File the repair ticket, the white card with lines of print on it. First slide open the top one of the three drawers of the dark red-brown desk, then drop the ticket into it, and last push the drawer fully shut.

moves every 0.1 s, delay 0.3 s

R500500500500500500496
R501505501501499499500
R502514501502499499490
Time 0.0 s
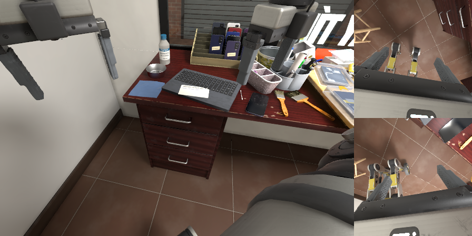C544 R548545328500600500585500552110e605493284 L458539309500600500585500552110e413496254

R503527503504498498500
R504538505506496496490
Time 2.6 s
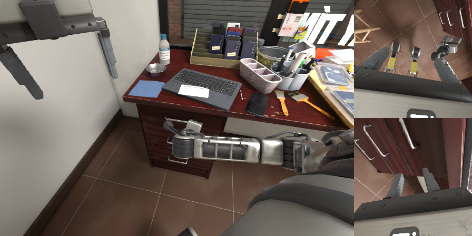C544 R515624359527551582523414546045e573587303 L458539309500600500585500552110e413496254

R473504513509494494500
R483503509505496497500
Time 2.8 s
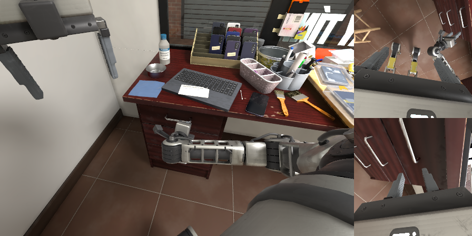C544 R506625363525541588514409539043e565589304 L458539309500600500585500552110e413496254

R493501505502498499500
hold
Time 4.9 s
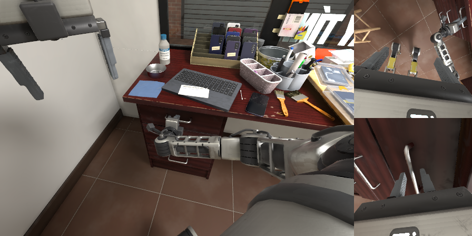C544 R503632383522534591508406533034e554588308 L458539309500600500585500552110e413496254

hold
hold
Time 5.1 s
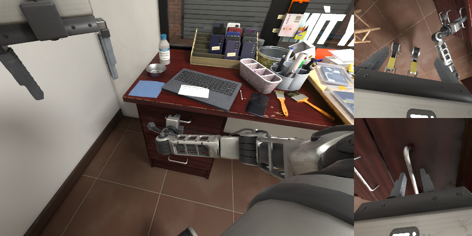C544 R503632383522534591508406533034e554588309 L458539309500600500585500552110e413496254

R500500500500500500497
hold
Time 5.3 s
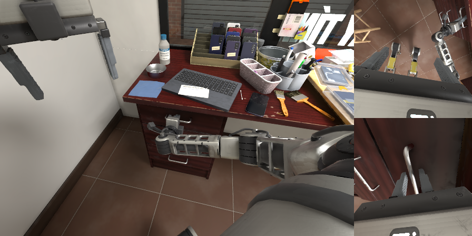C544 R503633383522534591508406533010e554588308 L458539309500600500585500552110e413496254

R500500500500500500497
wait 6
R499500500
hold
hold
R497500492499500501500
R495500484
R492500471498500501500
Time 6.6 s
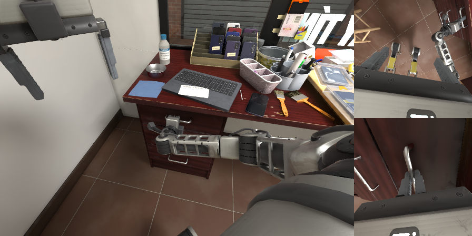C544 R503633383522534591508406533010e554588309 L458539309500600500585500552110e413496254

R490500461497500501500
R488500452496500501500
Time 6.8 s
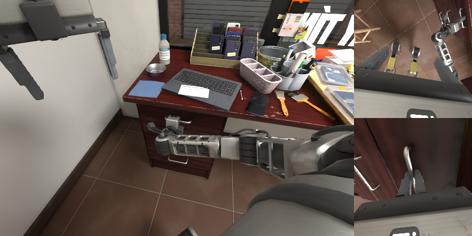C544 R502633380522535591508406534010e554589308 L458539309500600500585500552110e413496253

R487500447495500501500
R486500445495499502500e498509487
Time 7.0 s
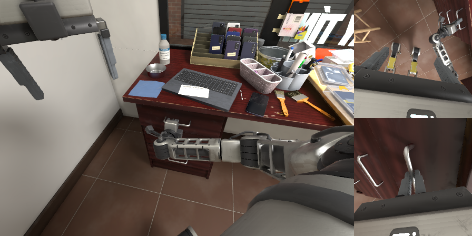C544 R501633373522537590508407536010e555590306 L458539309500600500585500552110e413496253

R486500445495499502500
R486500445495500502500
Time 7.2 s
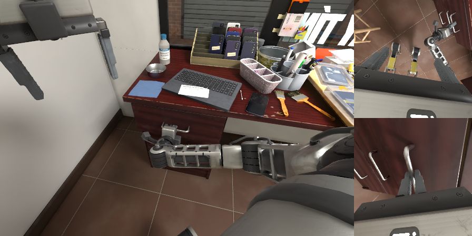C544 R498633363522540589509408539010e555592303 L458539309500600500585500552110e413496253

R486500445495500502500
R487500451496499502500
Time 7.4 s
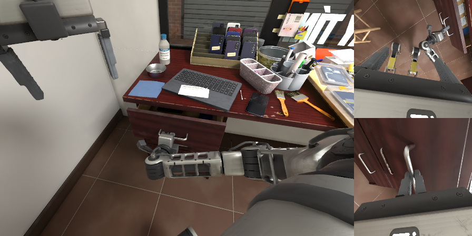C544 R496633352521543588510410542010e554594300 L458539309500600500585500552110e413496253

R489500458496499502500
R491500468e494511479
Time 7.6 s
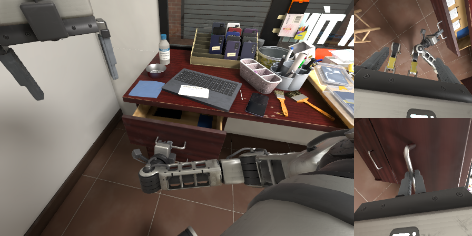C544 R493633341521546586511411545010e552597296 L458539309500600500585500552110e413496254

R493500477498500501500e496511477
R495500487e498507485
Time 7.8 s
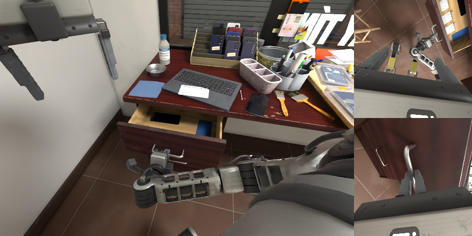C544 R491633333521548585511412547010e551599293 L458539309500600500585500552110e413496254

hold
hold
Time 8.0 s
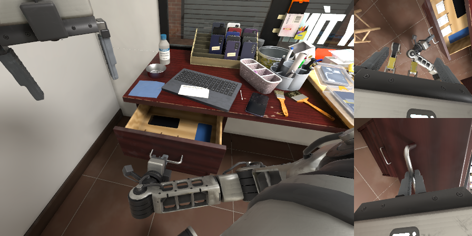C544 R490633328521549585511413548010e550601288 L458539309500600500585500552110e413496254

R497500496499499501518
hold
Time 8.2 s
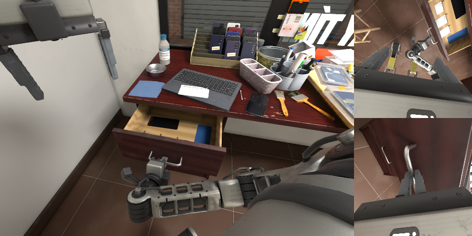C544 R490633328521549585511413548010e550601287 L458539309500600500585500552110e413496254

hold
hold
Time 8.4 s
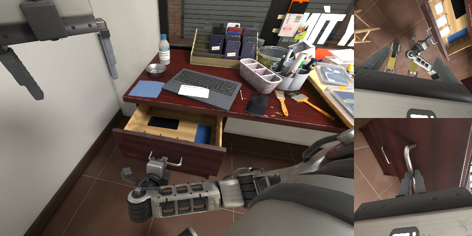C544 R489633327520550584511413549027e550601287 L458539309500600500585500552110e413496254

R501499499
R499493493498500500500e500503493
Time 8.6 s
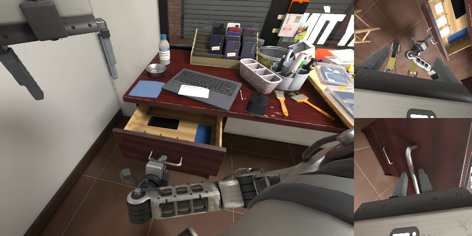C544 R489633327520550584512413549028e550602287 L458539309500600500585500552110e413496254

R498485488495500501500e499506485
R498471488493500502500e497507480
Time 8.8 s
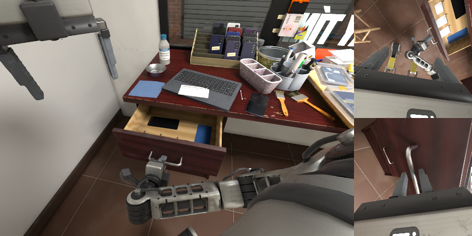C544 R489633326520550584512414549028e550602287 L458539309500600500585500552110e413496254

R499458492493500502500e493507478
R503450500492500501500e488506479
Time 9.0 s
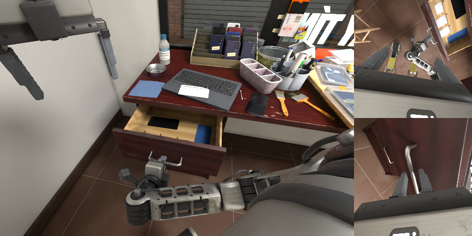C544 R489630324519553582512415552028e550603284 L458539309500600500585500552110e413496254

R506448508491500501500e481504481
R510451517491501502500e475502486
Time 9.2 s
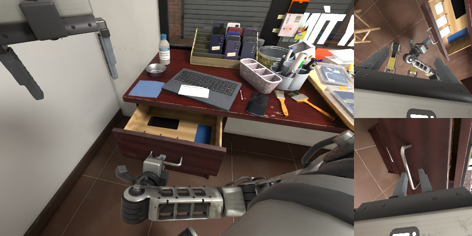C544 R488621322518558579514419557028e549604279 L458539309500600500585500552110e413496254

R513456526491501502500e468500488
R516464535494500501500e468498492
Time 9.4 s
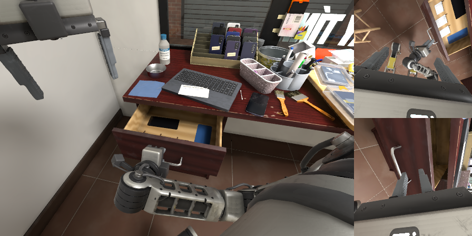C544 R490610323517564575514423562028e545605275 L458539309500600500585500552110e413496254

R519471542e472496498
R520478548e478494508
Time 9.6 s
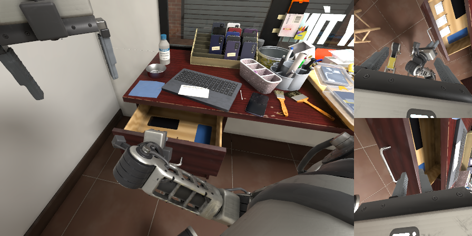C544 R492600329517569570516428567028e538605273 L458539309500600500585500552110e413496254

R520483550e483492517
R521487551e489491523
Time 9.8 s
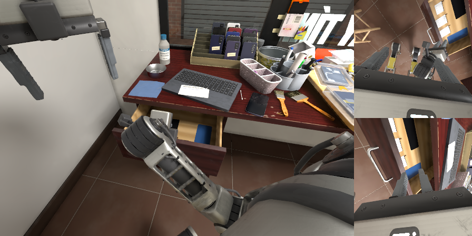C544 R498592340516571568516430569028e532604272 L458539309500600500585500552110e413496254

R521489552e496490529
R521492554
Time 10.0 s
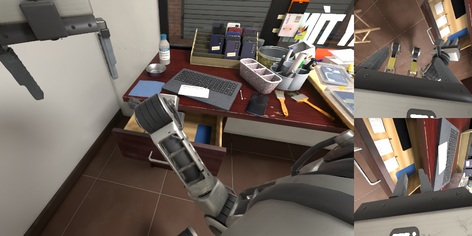C544 R501590348516571568516430569028e528603275 L458539309500600500585500552110e413496254

R520496554
R520499554
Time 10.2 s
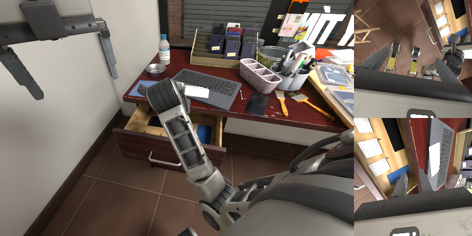C544 R506588359516571568516430569028e527601281 L458539309500600500585500552110e413496254

R520501553
R519502552
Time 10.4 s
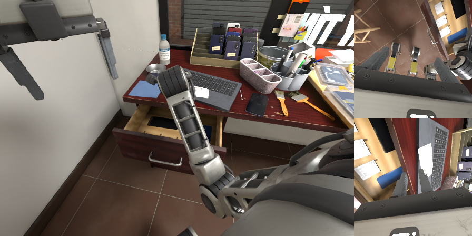C544 R512587373517571568516430569028e528599289 L458539309500600500585500552110e413496254

R518502548
R514501537
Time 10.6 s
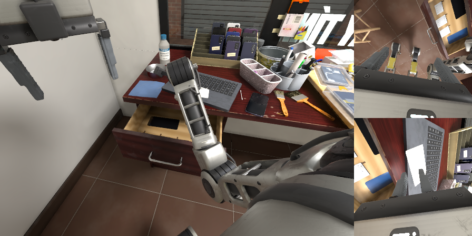C544 R515587381517571568516430569028e530596295 L458539309500600500585500552110e413496254

R509500524
R504500512
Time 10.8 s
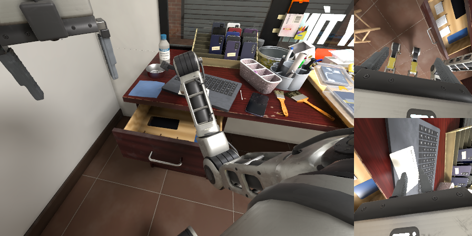C544 R519588392517571569516429569028e532593301 L458539309500600500585500552110e413496254

R502500505
hold
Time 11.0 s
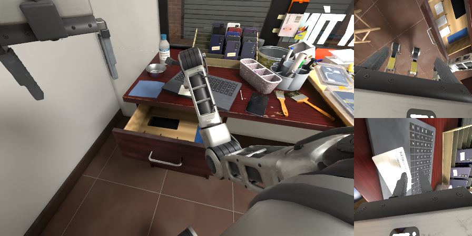C544 R522588398516571569516429569028e533591304 L458539309500600500585500552110e413496254

hold
R500506500
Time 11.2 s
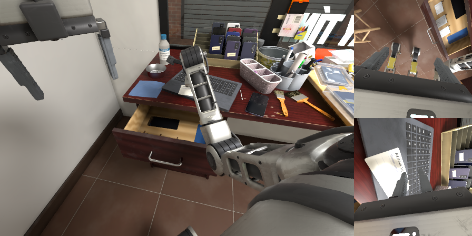C544 R522588398516571569516429569028e533590305 L458539309500600500585500552110e413496254

R500511499
R500512499
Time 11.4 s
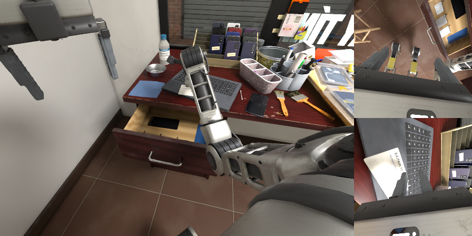C544 R522588398516570569516429569028e533590305 L458539309500600500585500552110e413496254

R500509500
R500508500
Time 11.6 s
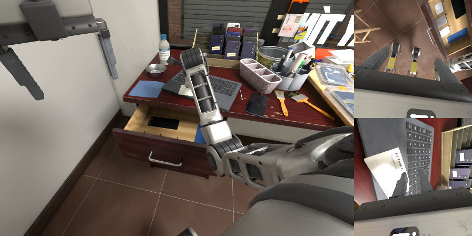C544 R522590398516571569516429569028e534591304 L458539309500600500585500552110e413496254

R500507499
R499504494
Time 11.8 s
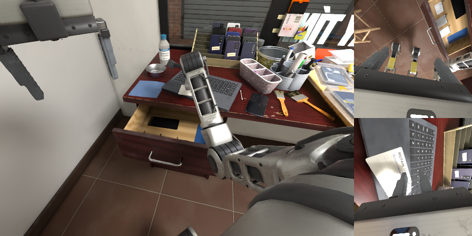C544 R522592398516570569516429569028e534592303 L458539309500600500585500552110e413496254

R497502488
R496502483
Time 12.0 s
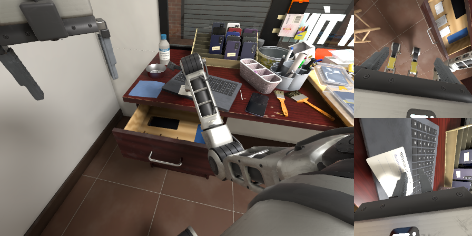C544 R522593398516570569516429568027e534592302 L458539309500600500585500552110e413496254

R495502481
R496502482
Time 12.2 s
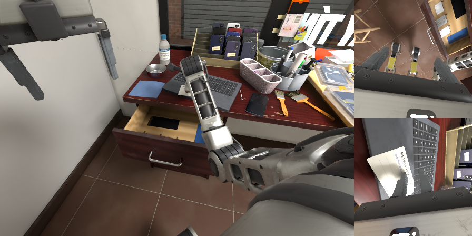C544 R521593396516570569516429568027e534593301 L458539309500600500585500552110e413496254

R496502485
R498502491
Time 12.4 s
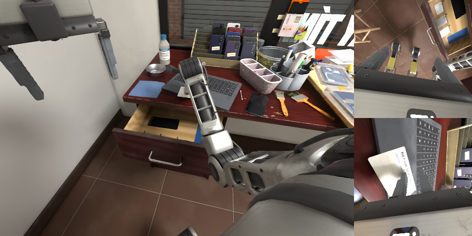C544 R521593392516570569516429568027e534595298 L458539309500600500585500552110e413496254

hold
hold
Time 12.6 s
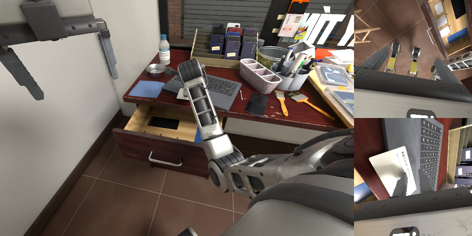C544 R520593389516570570516429568027e534596296 L458539309500600500585500552110e413496254

hold
R500502500
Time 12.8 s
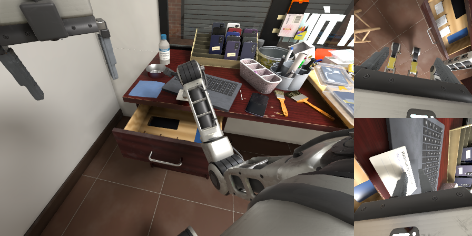C544 R520593388516570569516429568027e534596296 L458539309500600500585500552110e413496254

R499499499501500500500
R499493496504500499500
R497491491509500498500
R495493485513500497500e504513476
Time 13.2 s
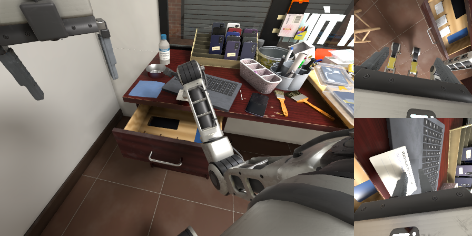C544 R519593388516570570516428568028e534597295 L458539309500600500585500552110e413496254

R494496480515500497500
R493497478516500497500
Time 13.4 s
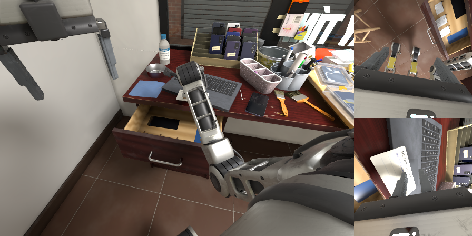C544 R519591386518565574515424563028e535598293 L458539309500600500585500552110e413496254

R493497478516500496500
R492498478516500496500
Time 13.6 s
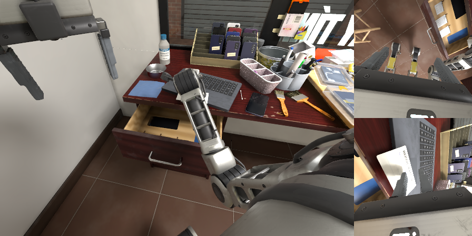C544 R518590382519556581513417555028e536601286 L458539309500600500585500552110e413496254

R494501481516500496500
R496507487516500497500
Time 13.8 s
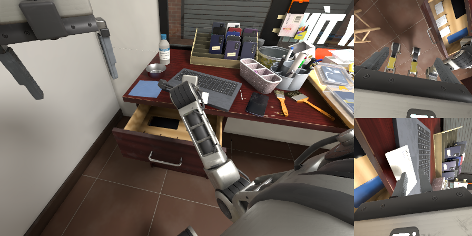C544 R516590377521546587510411544028e539604279 L458539309500600500585500552110e413496254

R497512492514500497500
R498513496511500497500
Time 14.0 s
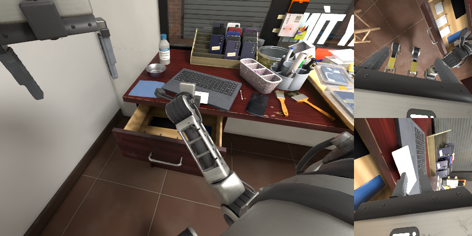C544 R514590372522534591508406533028e542606273 L458539309500600500585500552110e413496254

R499510498508500498500
hold
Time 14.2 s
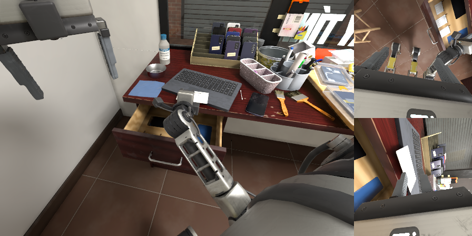C544 R514593370522521595505402521028e545606268 L458539309500600500585500552110e413496254

hold
hold
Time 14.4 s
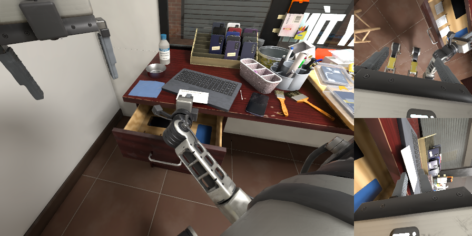C544 R514594370523517596504401517028e547607266 L458539309500600500585500552110e413496254

hold
hold
